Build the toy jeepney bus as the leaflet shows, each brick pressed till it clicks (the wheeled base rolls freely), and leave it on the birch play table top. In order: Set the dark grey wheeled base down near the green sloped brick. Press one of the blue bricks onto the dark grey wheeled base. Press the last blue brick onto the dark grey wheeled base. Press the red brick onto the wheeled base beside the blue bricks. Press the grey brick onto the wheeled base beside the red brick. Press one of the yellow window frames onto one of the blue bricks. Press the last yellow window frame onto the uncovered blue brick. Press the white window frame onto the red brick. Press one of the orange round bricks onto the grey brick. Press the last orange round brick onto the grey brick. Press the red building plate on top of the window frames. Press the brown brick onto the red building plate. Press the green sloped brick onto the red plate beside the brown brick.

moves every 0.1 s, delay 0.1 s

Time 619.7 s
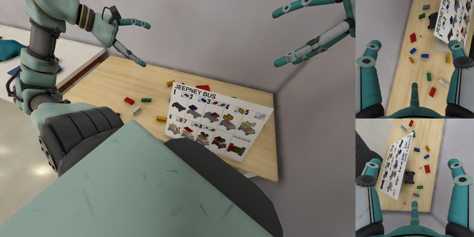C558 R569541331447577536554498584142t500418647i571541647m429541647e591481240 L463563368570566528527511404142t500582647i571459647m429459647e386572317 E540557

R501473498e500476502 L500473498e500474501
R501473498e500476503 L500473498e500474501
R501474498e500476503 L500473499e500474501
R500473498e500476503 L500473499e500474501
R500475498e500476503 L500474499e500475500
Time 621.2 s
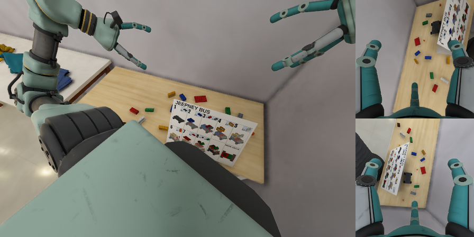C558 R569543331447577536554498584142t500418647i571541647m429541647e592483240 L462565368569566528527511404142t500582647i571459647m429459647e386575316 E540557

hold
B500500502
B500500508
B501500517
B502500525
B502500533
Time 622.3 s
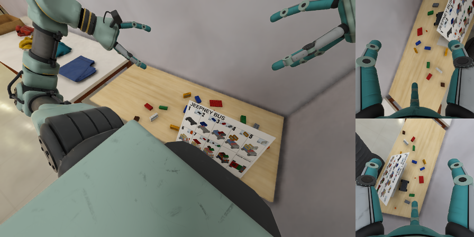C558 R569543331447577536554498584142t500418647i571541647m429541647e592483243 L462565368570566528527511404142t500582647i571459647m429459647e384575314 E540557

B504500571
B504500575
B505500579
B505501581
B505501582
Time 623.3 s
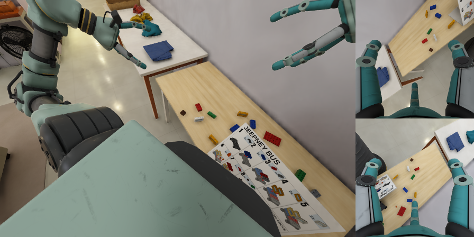C558 R569543331447577536554498584142t500418647i571541647m429541647e592482243 L462565368570566528527511404142t500582647i571459647m429459647e384575313 E540557

B504501574
B504500570
B504500565
B504500559
B503500552
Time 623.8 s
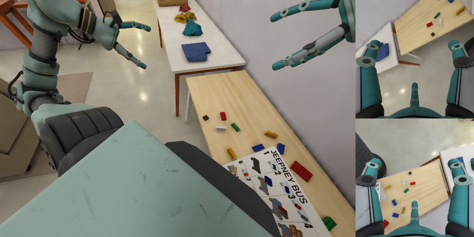C558 R569543331447577536554498584142t500418647i571541647m429541647e592483242 L463565368570566528527511404142t500582647i571459647m429459647e385575314 E540557

B503500546
B502500539
B502500531
B501500522
B501500514
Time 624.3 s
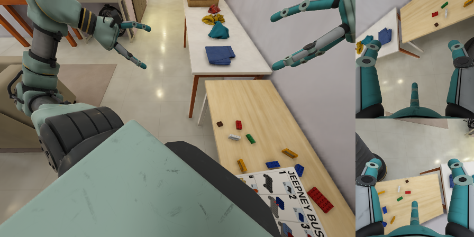C558 R569542331447577536554498584142t500418647i571541647m429541647e592483240 L463565368570566528527511404142t500582647i571459647m429459647e386575316 E540557

B500500506
hold
hold
E495499
E477498
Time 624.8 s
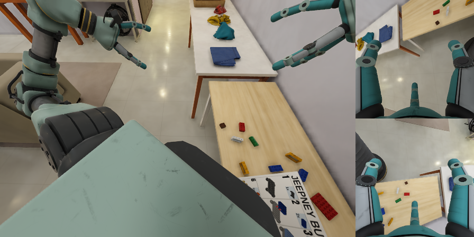C558 R569542331447577536554498584142t500418647i571541647m429541647e592483240 L462565368569566528527511405142t500582647i571459647m429459647e386575316 E540557

E449495
E417492
E387489
E364487
E349485
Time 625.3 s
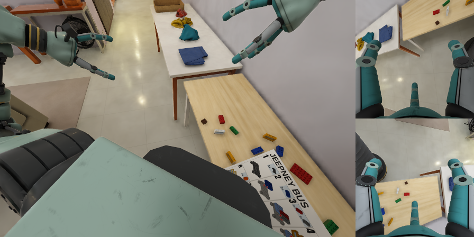C555 R519543350437577509512498599142t500418647i571541647m429541647e579483279 L407566338550566555566511426142t500582647i571459647m429459647e361575257 E514555

E344484
E349485
E363486
E386489
E416492
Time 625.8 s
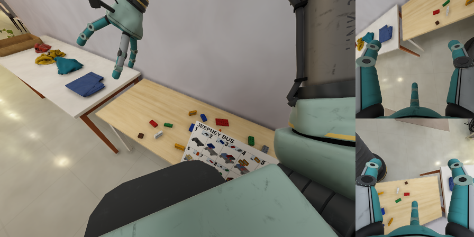C551 R436545332447577465443498582142t500418647i571541647m429541647e528485319 L360567249501566575599511488142t500582647i571459647m429459647e379577158 E473551

E450495
hold
hold
hold
hold
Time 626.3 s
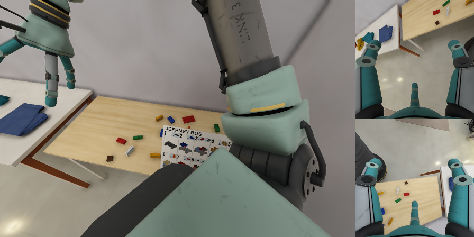C550 R414545315456577453426498567142t500418647i571541647m429541647e507485323 L360568216484566573599511511142t500582647i571459647m429459647e399577132 E459549

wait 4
R501499501501499502500
R499500502502498505500
R497501503502496508500
R496501505503495511500e501506508
R494501507505494513500e502506508
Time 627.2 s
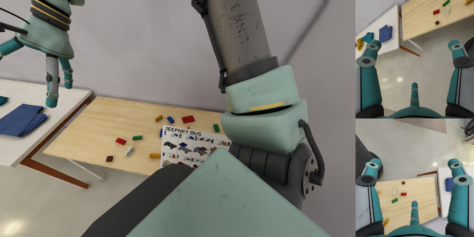C550 R412546316451574454423488563142t500418647i571541647m429541647e508487325 L360568216484566573599511511142t500582647i571459647m429459647e399577132 E459549

R493501509506493516500e503507510
R492502510508493518500e505510513
R491502513510493521500e507511515
R490503516512494522500e508513517
R491503519514495524500e509514519
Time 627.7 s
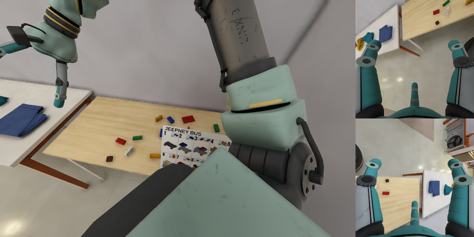C550 R407547321437565457424461552142t500418647i571541647m429541647e511490331 L360568216484566573599511511142t500582647i571459647m429459647e399577132 E459549

R491503522516496524500e511516519
R493504526519497524500e512517520
R495504530522499523500e513519520
R497505534525501522500e515520521
R501508537527503520500e516521521
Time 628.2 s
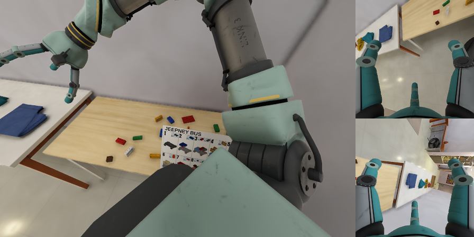C550 R403548333418550471443425532142t500418647i571541647m429541647e518497339 L360568216484566573599511511142t500582647i571459647m429459647e399577132 E459549

R506511540530505517500e518522521
R511514544533506513500e519523520
R516518546535508509500e520525519
R521521547536509505500e521525518
R528525548537510499500e522525517
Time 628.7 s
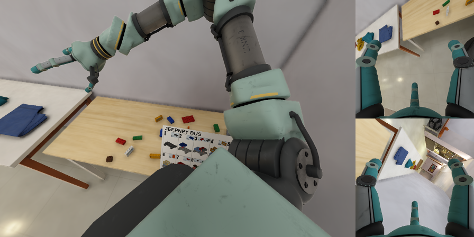C550 R407555353408540501460408494142t500418647i571541647m429541647e527507348 L359567216484566573599511511142t500582647i571459647m429459647e399577132 E459549

R535528547537510493500e523525516
R541532545537509487500e524527515
R547535542537508482500e524526513
R552537538536507477500e524525511
R557537534534505473500e524524509
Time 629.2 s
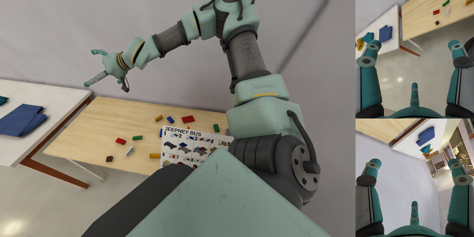C550 R424570374419546536442433454142t500418647i571541647m429541647e538518354 L359568216484566573599511511142t500582647i571459647m429459647e398577132 E459549

R561537529531502469500e524523507
R563537524529500465500e523522506
R565535519526498463500e523522505
R565533514523496461500e523522504
R565530510520494461500e522520502
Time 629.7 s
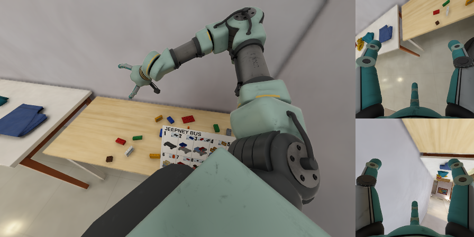C550 R452587385446560559423494436142t500418647i571541647m429541647e550529357 L359568216484566573599511511142t500582647i571459647m429459647e398577132 E459549

R563526506517492460500e522519501
R561523503515490461500e521518500
R558519501512489462500e519516499
R554516499510489464500e518515499
R549513498508489466500e517513499
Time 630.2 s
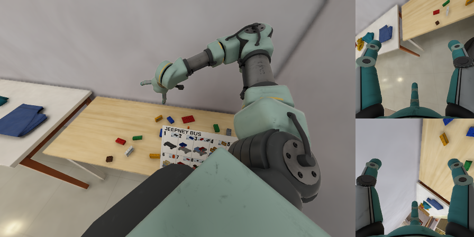C550 R479598386475569568447549431142t500418647i571541647m429541647e560536357 L359567216484566573599511511142t500582647i571459647m429459647e398577132 E459549

R545510497506489468500e514512498
R540508496504489471500e513510498
R535506495503490474500e511509498
R530503496502491478500e510507498
R525503496501493482500e507506498
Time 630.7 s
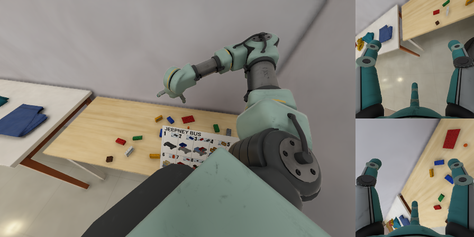C550 R496602385494571570484569429142t500418647i571541647m429541647e566541355 L359568216484566573599511511142t500582647i571459647m429459647e398578132 E459549

R520501497501494486500e506505498
R514500498501496489500e504503500
R509499499500497493500
R505499499
hold
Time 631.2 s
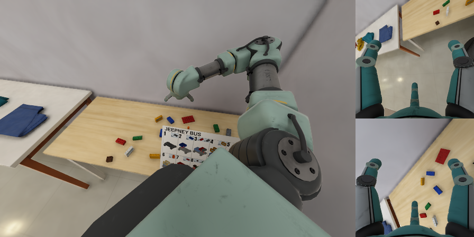C550 R502603384500571571500571429142t500418647i571541647m429541647e569543355 L359568216484566573599511511142t500582647i571459647m429459647e398578132 E459549

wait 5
R501498499
hold
hold
hold
R511499503500504500500t500503500i497498500m503498500
R521500507500509500500t500512500i490494500m510494500
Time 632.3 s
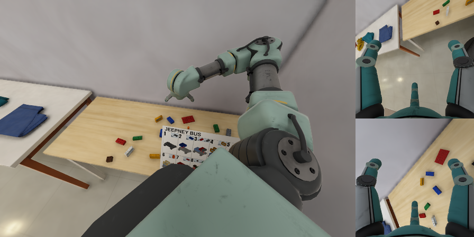C550 R503603384501571570499570429142t500419647i570540647m430540647e569543355 L359568216484566573599511511142t500582647i571459647m429459647e398578132 E459549

R531508510500516500500i490494500m510494500
R536516510500520500500t500510500i491495500m509495500
R538524508499523500500t500507500i491495500m509495500
R538528505499524500500t500506500i491495500m509495500
R536530502500525500500t500505500i491495500m509495500
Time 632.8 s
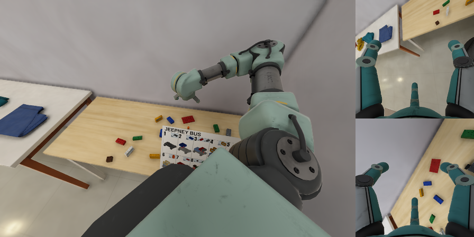C550 R519612388523572566476570432109t500435647i553531647m447531647e572546354 L359568216484566573599511511142t500582647i571459647m429459647e398578132 E459549

R535532499500525500500t500506500i491495500m509495500
R533533496500524500500t500507500i497498500m503498500e494514503
R533534493499524501500t500508500i497498500m503498500e496516502
R532535490499524501500t500503500i500500499m500500499e496516502
R531534488500524501500t500503500i489494499m511494499
